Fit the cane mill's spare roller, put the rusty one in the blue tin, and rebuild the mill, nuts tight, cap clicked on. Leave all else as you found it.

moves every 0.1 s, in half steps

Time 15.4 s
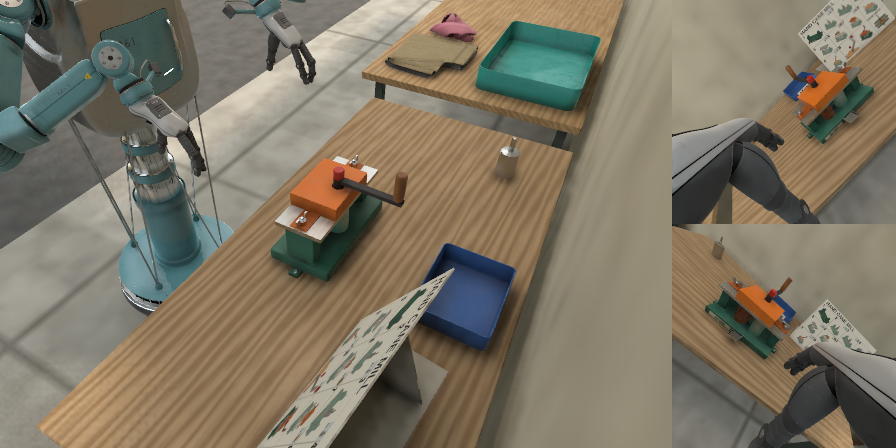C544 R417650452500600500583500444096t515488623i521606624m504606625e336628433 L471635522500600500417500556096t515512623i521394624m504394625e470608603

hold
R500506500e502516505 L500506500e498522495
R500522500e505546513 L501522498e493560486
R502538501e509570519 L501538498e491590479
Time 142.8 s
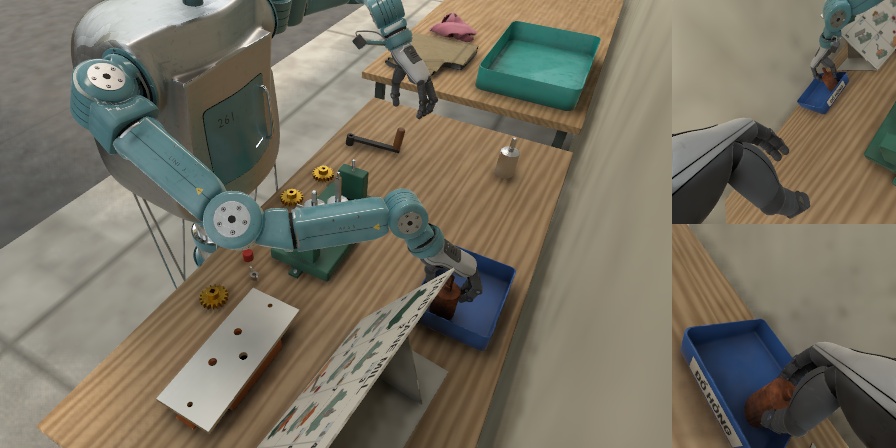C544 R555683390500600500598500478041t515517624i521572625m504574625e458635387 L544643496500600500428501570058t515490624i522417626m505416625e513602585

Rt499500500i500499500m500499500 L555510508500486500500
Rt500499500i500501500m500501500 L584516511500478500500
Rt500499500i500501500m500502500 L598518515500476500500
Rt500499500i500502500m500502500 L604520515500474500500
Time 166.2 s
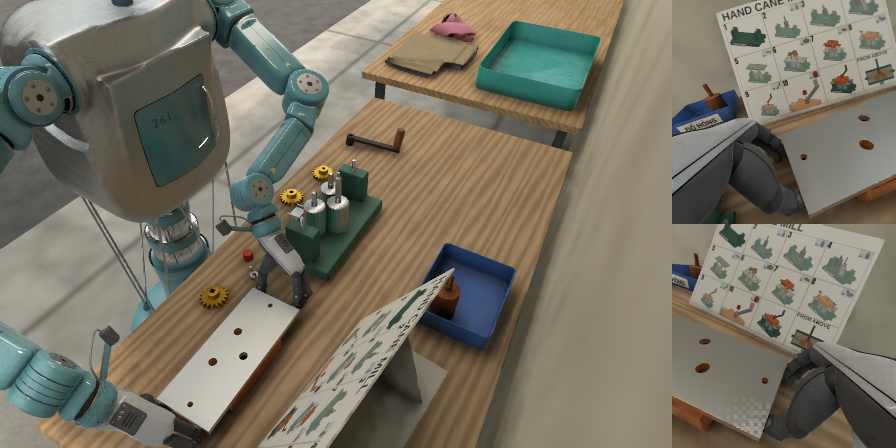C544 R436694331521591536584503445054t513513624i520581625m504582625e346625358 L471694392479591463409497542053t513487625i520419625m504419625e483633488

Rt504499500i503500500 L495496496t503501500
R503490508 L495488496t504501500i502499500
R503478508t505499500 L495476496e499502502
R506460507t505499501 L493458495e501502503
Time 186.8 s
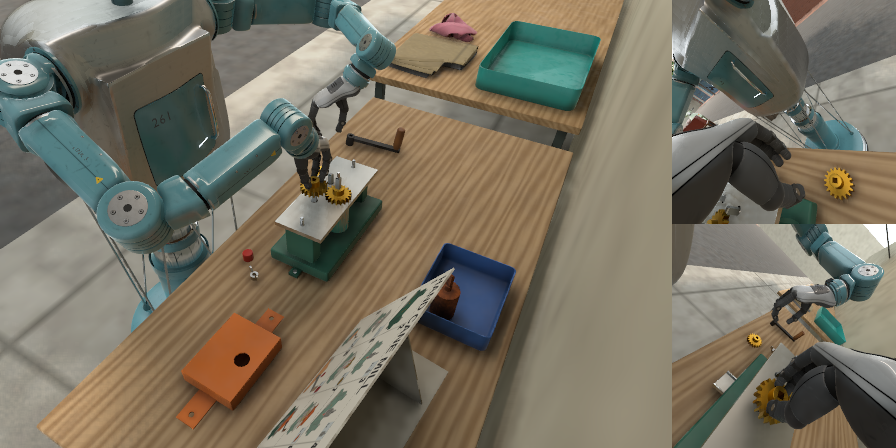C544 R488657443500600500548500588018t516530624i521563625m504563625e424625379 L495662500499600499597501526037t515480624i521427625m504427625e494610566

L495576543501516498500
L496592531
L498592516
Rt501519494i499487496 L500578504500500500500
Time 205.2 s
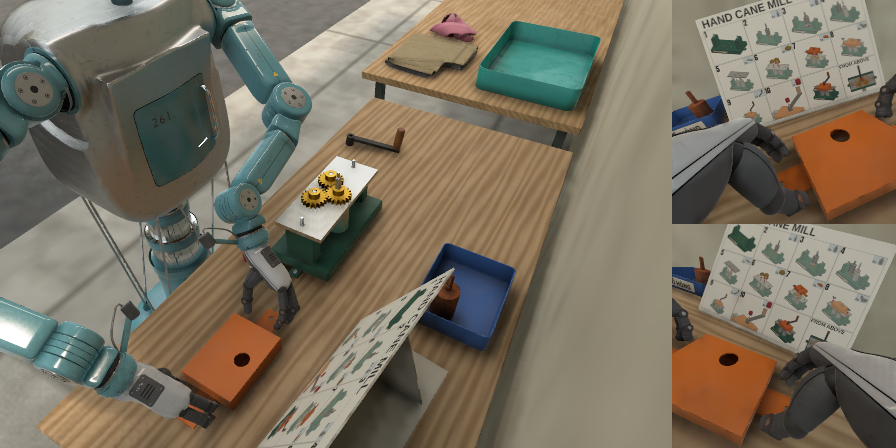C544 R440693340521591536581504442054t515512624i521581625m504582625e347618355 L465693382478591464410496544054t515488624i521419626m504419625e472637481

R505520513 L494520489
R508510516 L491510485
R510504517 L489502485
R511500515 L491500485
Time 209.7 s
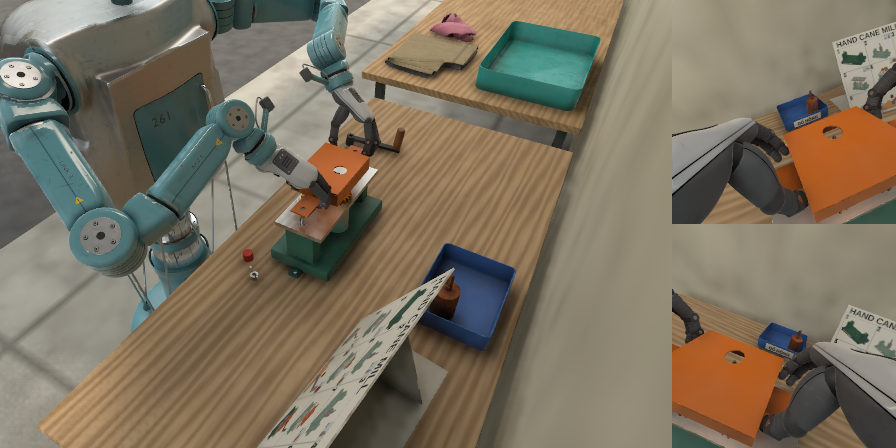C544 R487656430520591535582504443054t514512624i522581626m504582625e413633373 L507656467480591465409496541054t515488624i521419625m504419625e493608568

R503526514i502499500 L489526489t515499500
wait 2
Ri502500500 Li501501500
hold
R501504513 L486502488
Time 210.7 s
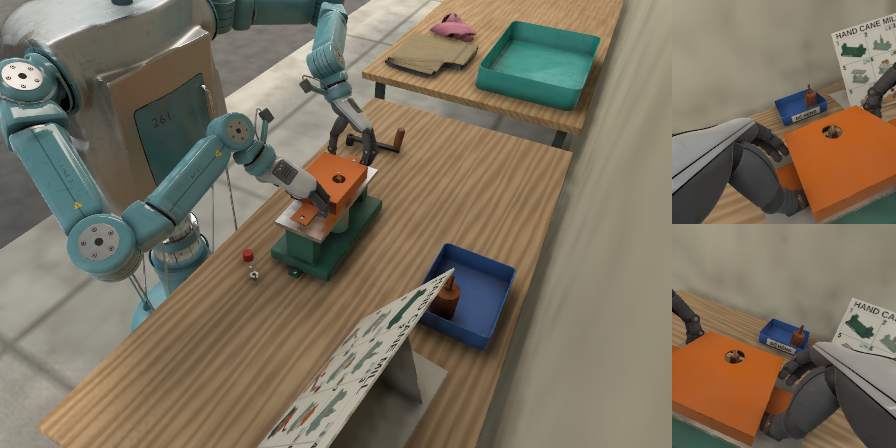C544 R486661430520591536582504443054t515512624i522581625m504582625e410636373 L507661467480591465409496541054t515488624i521419625m504419625e493611568

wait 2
Rt515500500
hold
R503504514 L490504487
R503512514 L490512487
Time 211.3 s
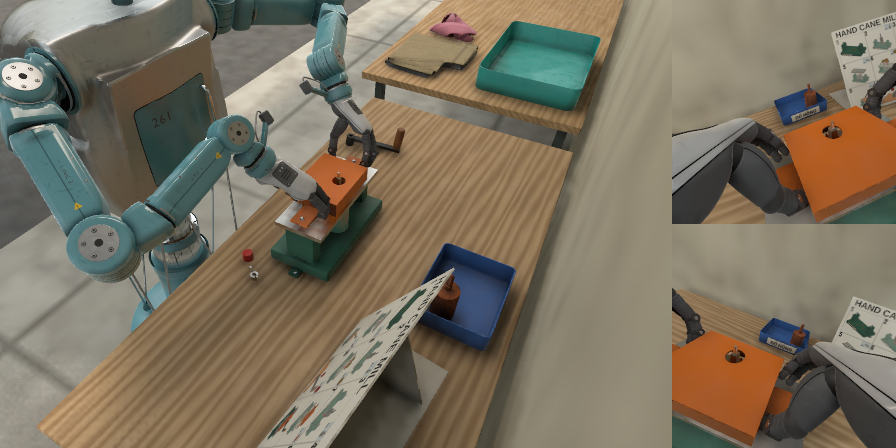C544 R486662430520591535582504444054t515512624i521581625m504582625e410637373 L507662467480591465409496541054t514488624i521419625m504419625e493611568

R503516514i501499500 L489514489
R503516514 L489514489
Rt515500501
hold
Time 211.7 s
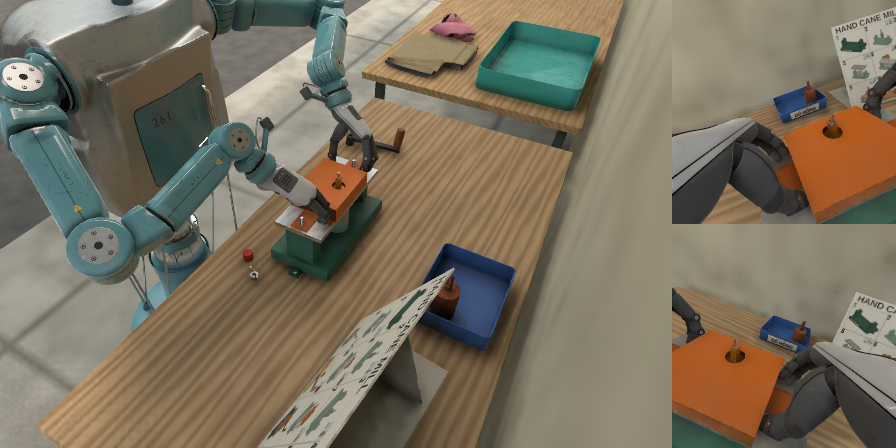C544 R486665430520591535582504444054t515512624i521581625m504582625e409638373 L507665467480591465409496542054t515488625i521419625m504419625e493613568

Lt516499499i502501500
Rt515500500
R504500512t515498499i501502500m500502500 Lt516501499i502499500m500498500
R498500504t515497499 L494498498
R493500495i501503500 L500498506t515502500i501499500
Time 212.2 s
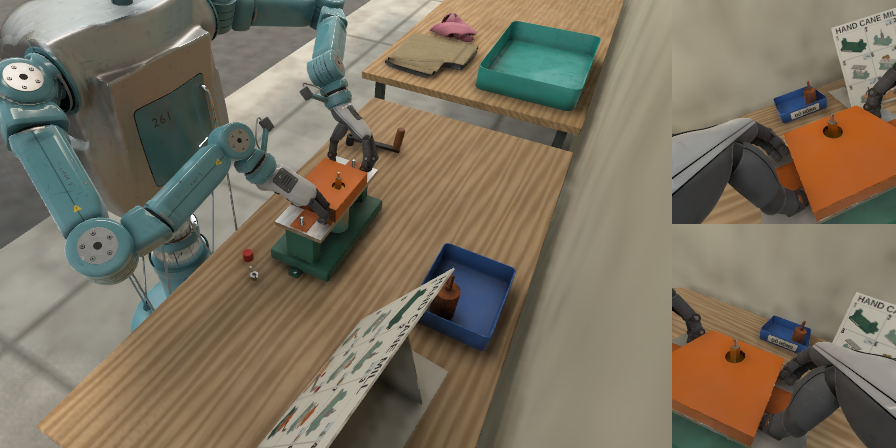C544 R486665430520591536583504444056t516512624i522582625m504583625e408638373 L507665467480591464409496542055t516488624i522418625m504417625e493613568

R489496489t513497500i500502500 L505494513i500499500
R490490487500498500500 L505488513497502501500t510502500i499499500
R493482491496486498500t505498500i499500500 L504480510500514496500t506502500i499499500
R494474493492472499500t500499500 L501474507504526491500t504502500i499499500
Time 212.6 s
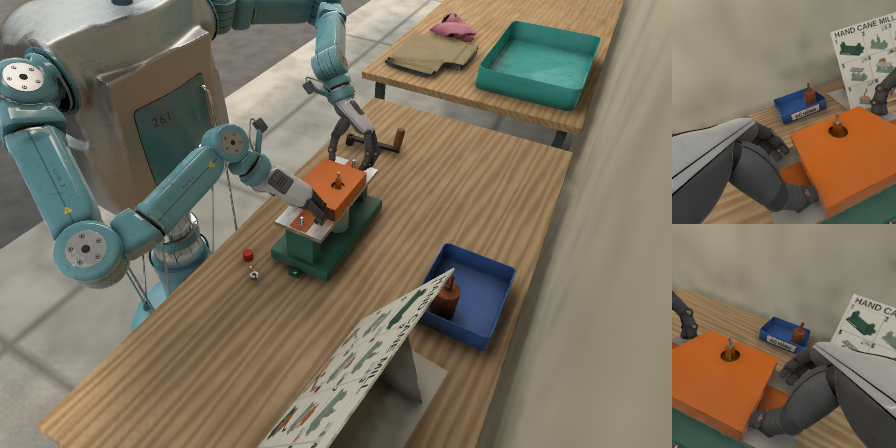C544 R484664428520591536584504446059t527509624i522584625m504583625e405637370 L508664470479591464410496544058t528490624i522417625m504417625e491611572

R492474494489466500500t491501500e494466474 L502474510505532489500t491500500
R488478493488466497500t489501500e489466474 L503478514505536489500t487499500
R482484490488464497500t491501500 L503484519505536489500t488499500
R477490488488464497500 L505488524505536489500
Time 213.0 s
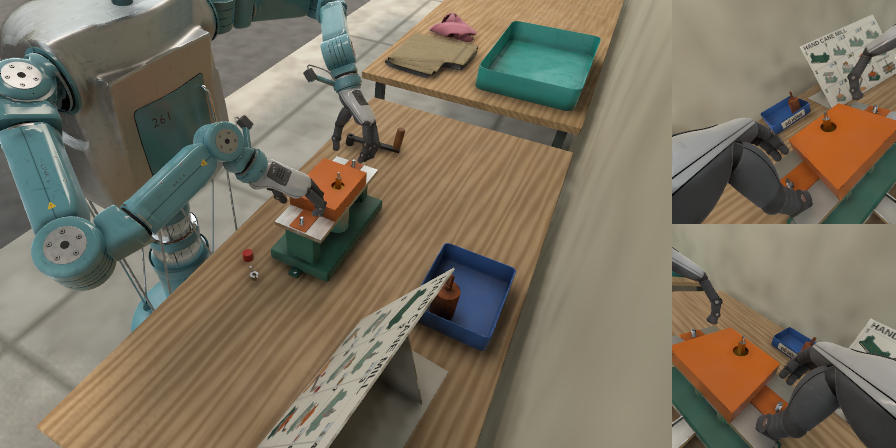C544 R481659426512594533595498468059t518510625i521584625m504583625e403630364 L508659473479594472424502565058t519490624i521417625m504417625e489607575

R473494487488466497500 L506494528505536489500
R471498486488466497500 L506498533505534489500
R469500485489464500500 L503500534505536489500
R469500485489464500500 L504500532505536489500
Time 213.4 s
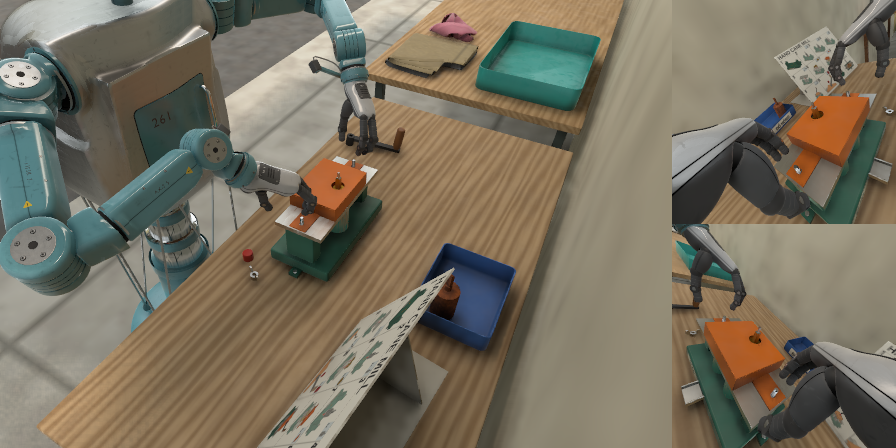C544 R474658423505597526600495498059t516510624i521584625m504583625e396626359 L510658480481596482447505584058t515490624i521417625m504417625e486605579

R470500483488464497500 L506498533503536488500
R469500485488464497500 L506500533505536489500
R469500485488466497500 L505500535505536489500
R469500485487466499500 L504500532505536489500
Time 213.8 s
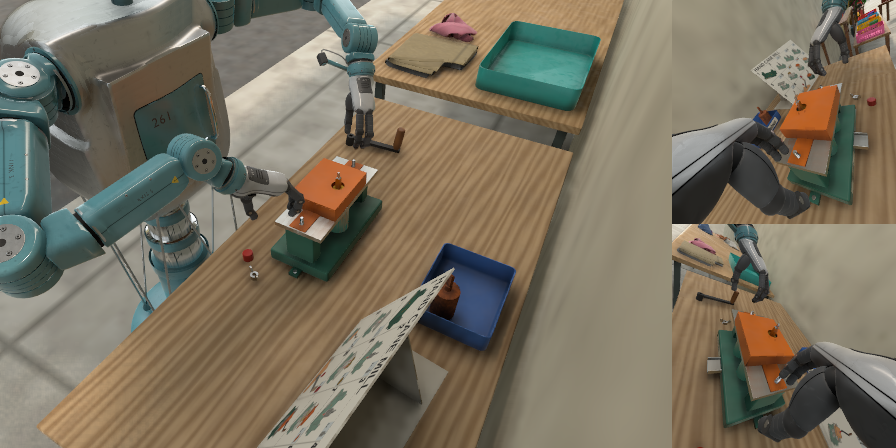C544 R468658419502598518597494525059t516510624i521584625m504583625e389622356 L511658488485598489471506596058t515490624i521417625m504417625e484604582

R471502486487464499500 L504502532505536489500
R473504487490464498500 L503506529505536489500
R474506489490464498500 L504508528505536489500
R476508490487464499500 L503510525505536487500
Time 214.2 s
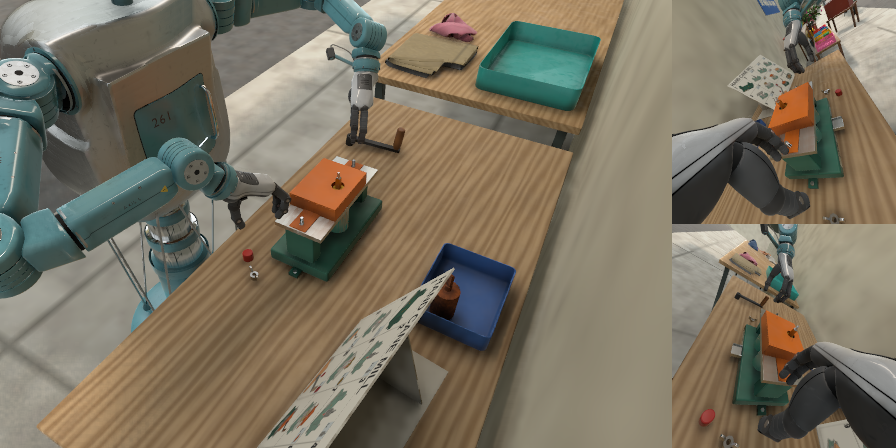C544 R461659416500600509586495551059t516510624i521584625m504583625e385619354 L512659495491600495498504600058t515490624i521417625m504417625e483604582

R478512491487466499500 L503512523505536487500
R480518492488468497500 L503516523505534489500e503496497
R475540487492474499500 L504538528503524493500
R471564486496484500500 L505564530502514496500
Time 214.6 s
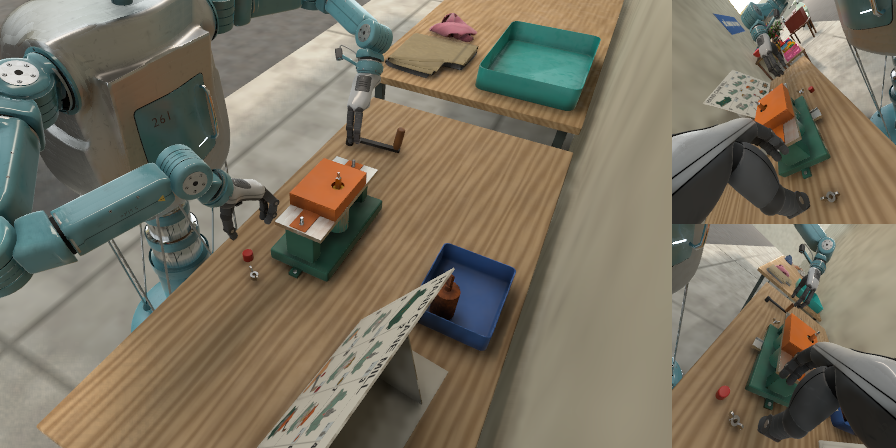C544 R457662414500600501573499568059t516510624i521584625m504583625e382619353 L513662499499600499521501598058t515490624i521417625m504417625e484604582

R480586490e477524503 L502588520501506498500
R493598495e490530509 L501598509
R498594499 L501592503
R500576500 L500576500
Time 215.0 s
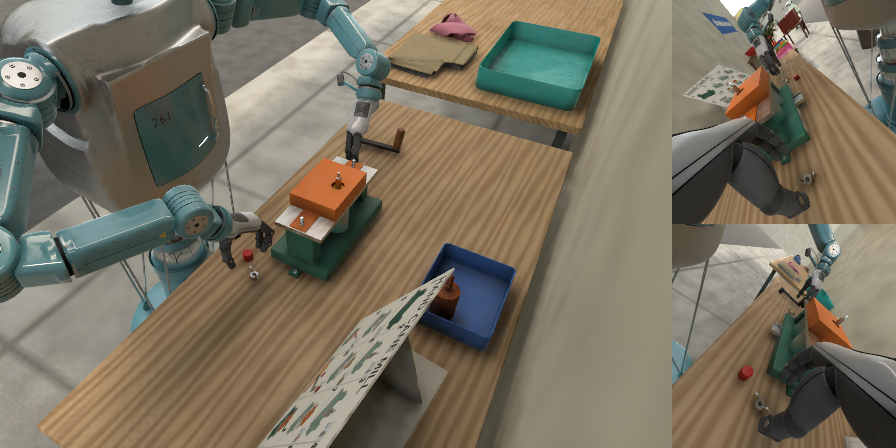C544 R454683412499600500570500571058t516510624i521584625m504583625e379625355 L513683503500600500525500597058t515490624i521417625m504417625e485609580

R500542500 L500544500
R498514499
L500500500
hold
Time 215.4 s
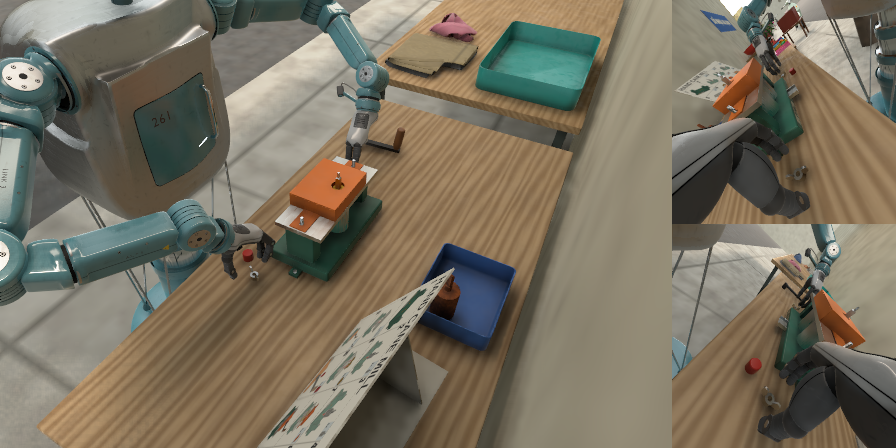C544 R453689412500600500570500571058t516510624i521584625m504583625e379628356 L513689503500600500525500597058t515490624i521417625m504417625e485611579

R500500500 L500496500
L500476500
L502454501
L510450513
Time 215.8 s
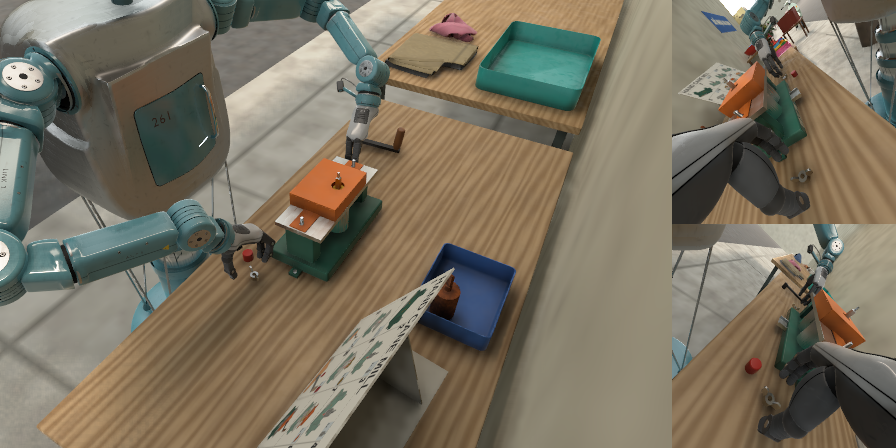C544 R454689412500600500570500571058t516510624i521584625m504583625e379628356 L513685503500600500525500597058t515490624i521417625m504417625e485610580

L522460526
L532474537
L535488541
L523496527
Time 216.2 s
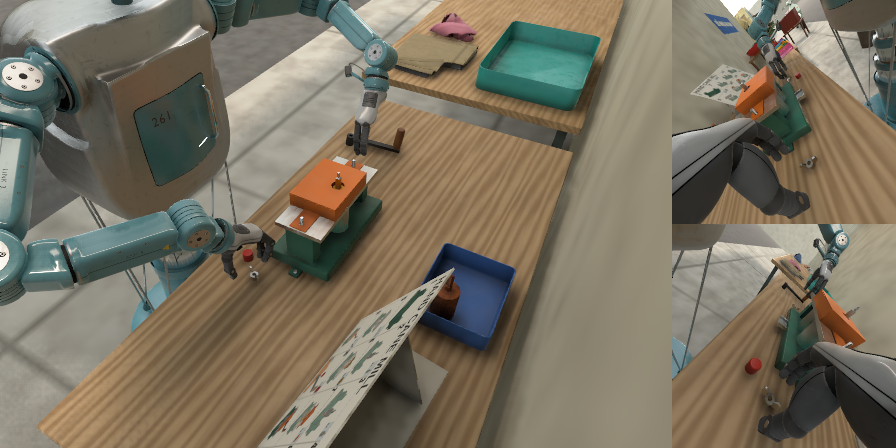C544 R454689412500600500570500571058t516510624i521584625m504583625e379628356 L519678509500600500524500597058t515490624i521417625m504417625e483608582

hold
hold
hold
hold
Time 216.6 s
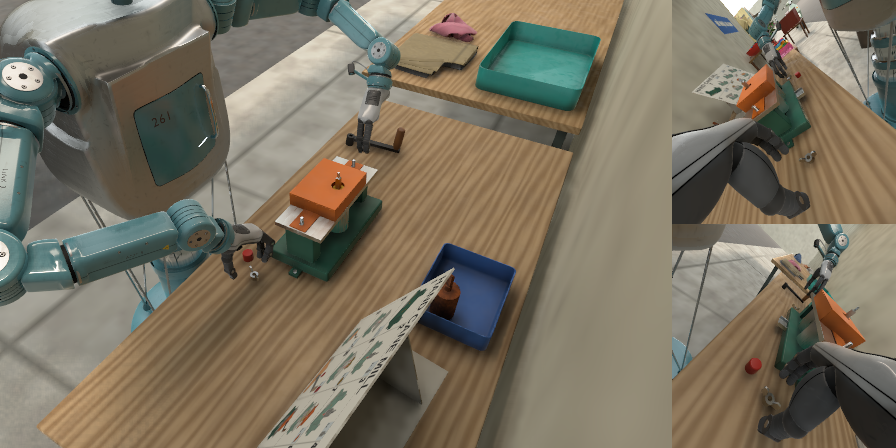C544 R453689412500600500570500571058t516510624i521584625m504583625e379628356 L521677511500600500524500597058t515490624i521417625m504417625e483607582

R508518506500510500500t499503500i500497500m500498500 L488516482500506500500t500497500i500503500m500502500
R515534511498520499500t499508500i500491500m500492500 L476530464500510500500t500491500i500509500m500508500
R511534509500516500500t500512500i500488500m500488500 L470536457502512501500t500488500i500512500m500512500e522512474
R504526502t500511500i500489500m500489500 L471536460501512498500t500489500i500511500m500511500
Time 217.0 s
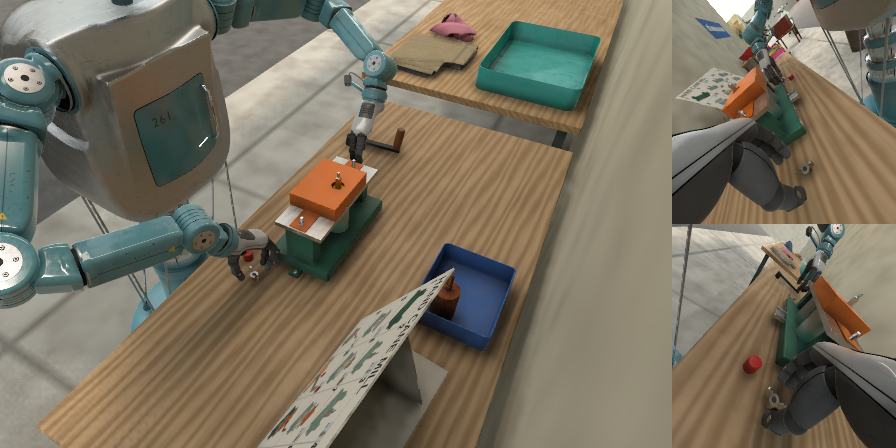C544 R456694413500600500577500564044t515517625i521576625m504576625e380632357 L516683505499600500531500595043t515483624i521425625m504424625e486610579

R500520500t500504499i500497500m500499500 L478536469501508498500t500492499i500505499m500502500
R500516500t501516496i500490498m500496499 L485538483500506500500t500501500i500501500m500501500
Rt500502500i500499500m500498500 L494540493t500501500
R500502500t501508499i500493499m500495500 L499538497t501488497i499509498m500506499
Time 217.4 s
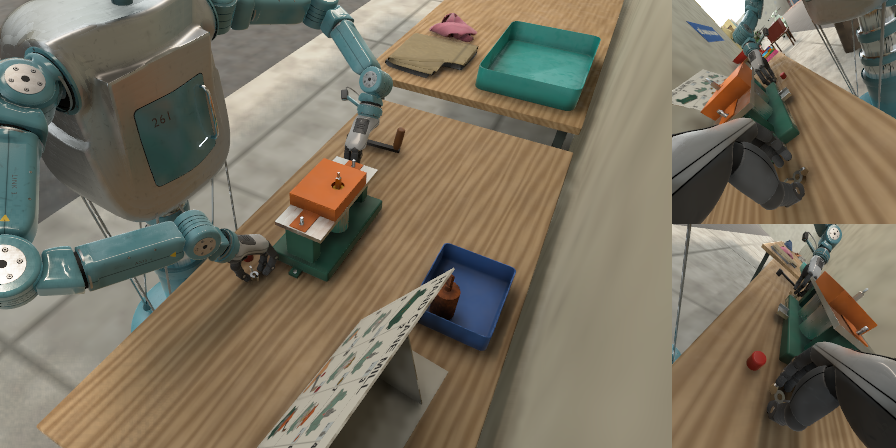C544 R456697413500600500577500564025t515528623i521567625m504570625e380633358 L513692501500600500535500594033t515478624i521430625m504429625e488613575

Rt499495502i500503501m500500501 L498532499t500499500i500501500m500501500
L500524500t500493499i500504500m500502500
Rm500501500 L500518500t499505502i500496502m500499501
Rt500496500 L500514500i500498501
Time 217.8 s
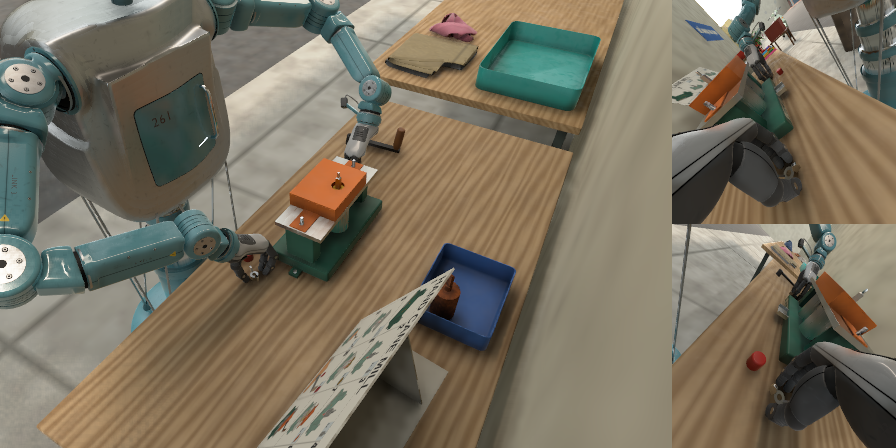C544 R456697413500600500577500564028t515526624i521569625m504570625e380633358 L513697501500600500535500594024t516472623i521433625m504431625e488616574

hold
Rt500497500
R500502500t500499500 Lt500501500i500498500
Rt500501500
Rt500503500i500497500m500498500 Lt500497500i500503500m500503500
Rt500505500i500495500m500496500 Lt500495500i500505500m500505500
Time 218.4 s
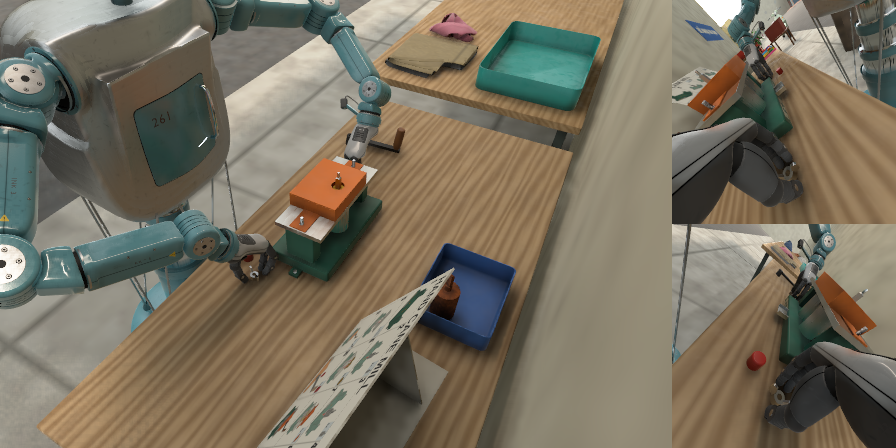C544 R456697413500600500577500564030t515524624i521569625m504569625e380633358 L513697501500600500535500594028t515475624i521432625m504431625e488616573

Rm500496500 Lm500505500
Rt500504500i500494500m500496500 Lt500495500i500506500m500505500
Rt500504500i500494500m500496500 Lt500495500i500506500m500505500
Rt500504500i500494500m500496500 L500504500t500495500i500506500m500505500
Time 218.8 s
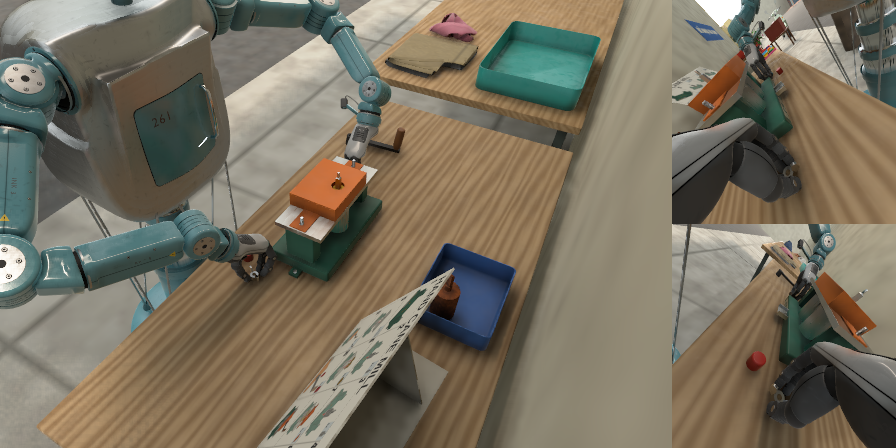C544 R456697413500600500577500564019t515529624i521563626m504564625e380633358 L513697501500600500535500594017t515470625i521438626m504438626e488616573

Rt500504500i500494499m500495500 Lt500494500i500506500m500505500
Rt500504500i500493499m500495500 Lt500494500i500506500m500506500
Rt500499500i500499500m500495500 Lt500497499i500502499m500501499
Rt500501500i500499500m499500500 Lt500491497i500505498m500502499
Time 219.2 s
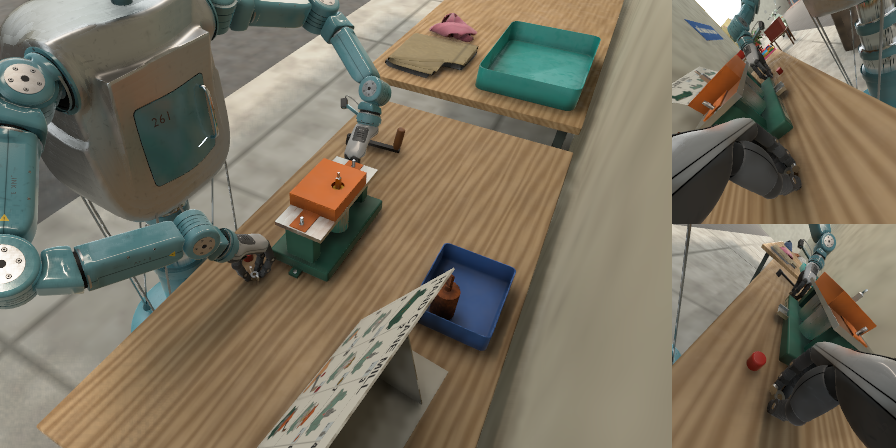C544 R455697413500600500577500564012t515531625i521558626m504558626e380633358 L513697501500600500535499594011t515468625i521443626m504441626e489616573

Rt501507498i500496498m500499499 Lt501485495i499508497m500503498
Rt501513496i499492497m500498498 Lt501481494i499510496m500505498
Rt502517494i499490496m500496498
Li499510496m501506497
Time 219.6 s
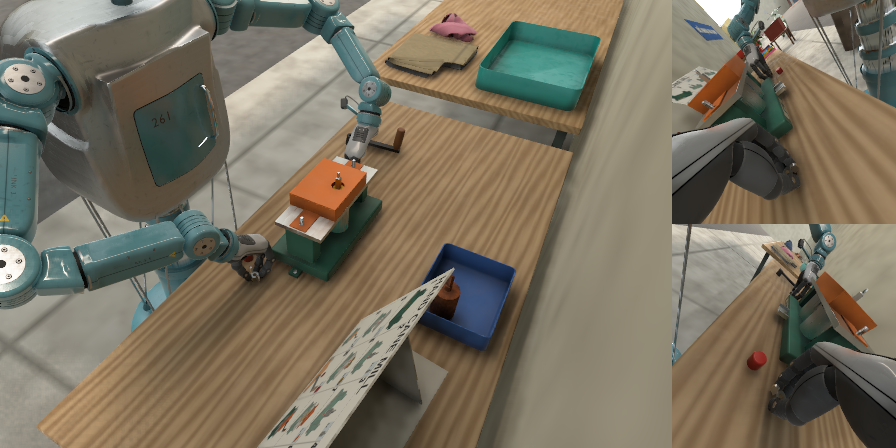C544 R455697413500600500577500564009t515534624i521557625m504559625e380633358 L513697501500600500535499594008t515466625i521444625m504441625e489616573

Rt501509498i500494498
hold
hold
R500492500t500510497i499493498 L500494500
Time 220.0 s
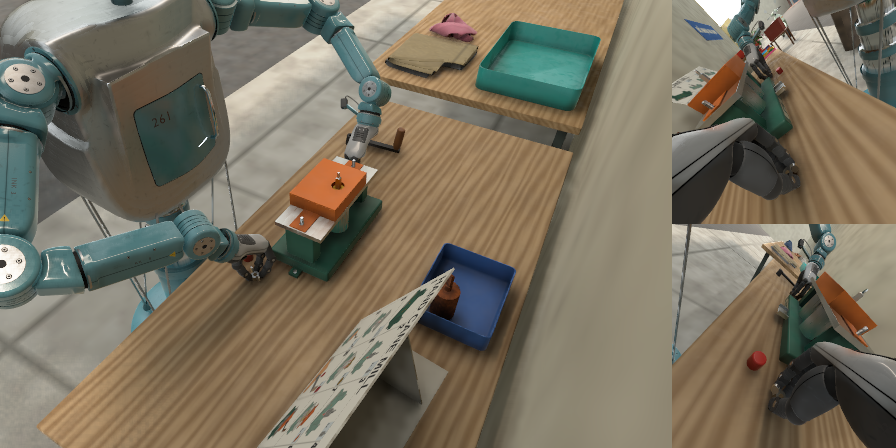C544 R455697413500600500577500564009t515534624i522556625m504559625e380633358 L513697501500600501535499594008t515466625i521444625m505442625e489616573

R500480500t500511496m501495498 L500482500
R500464500t500510497i499494498 L500466500t501485495i500508497m500505498
R500448500500498500500 L500450500500498500500t501487496i500507498
R500426500500496500500 L500428500500496500500
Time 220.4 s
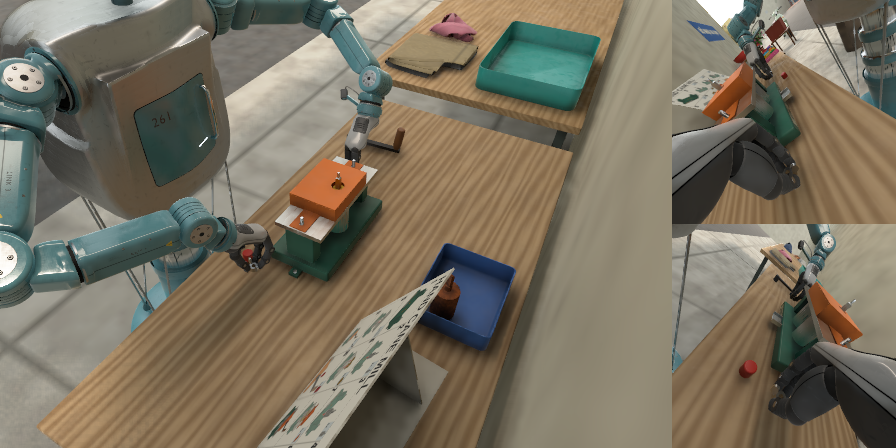C544 R455690413500600500576500565009t515534624i521556625m504559625e380630357 L513690501500600500534499594008t515466625i521444625m504441625e488613575

R501406498500496500500 L500410500499496502500
R502394501500496500500 L500396500499494502500m500505498
R507392503500494500500t501512496i499493497e521450487 L500394496500494500500t502486496i499509497e491464516
R530404512499494502500t501514496i499492497m500494498 L496404472500494500500t502484495i499510496m500506497e505470498
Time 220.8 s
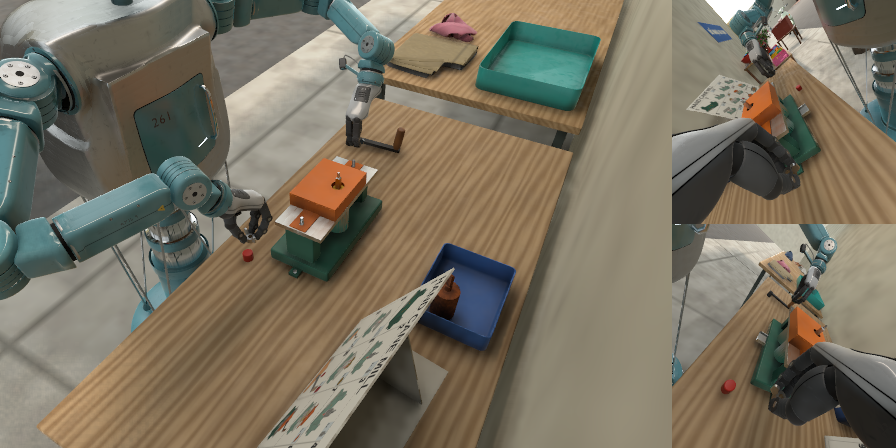C544 R457665414501600499574500568008t515534624i521556625m504559625e382621353 L513666500501600500530500595008t515466625i521444626m504441625e485606580

R557424524499494502500 L495420444500494500500t502483494
R581456534500494500500t501512497i500494498 L493452419502494501500t501485495i499509496
R590482538500494500500t501509497i500495498m501495498 L491480407t501488496i499507497m500504498
R583498535t501511497i499494498m501494498 L491496414499496502500
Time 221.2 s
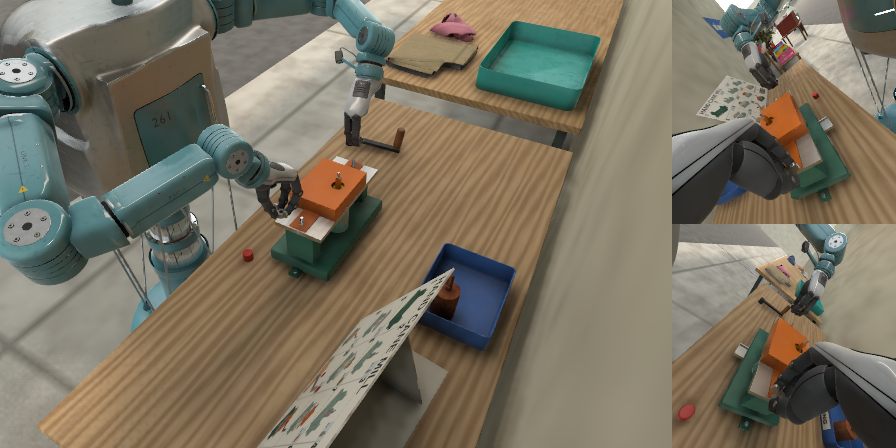C544 R474657421499600500571501571008t515534624i522556625m504559625e400618358 L511657482500600501527499596008t515466625i521443625m504441625e492604571

R566504528501498498500t501513496i499493497m500494497 L494502430
R540514519501498498500t501514495i499492497m500493497 L494514456498498499500t501486496i500509497m501505498
R520524508 L496522479t501488496i500508497
R507518503t501512496 L499516493
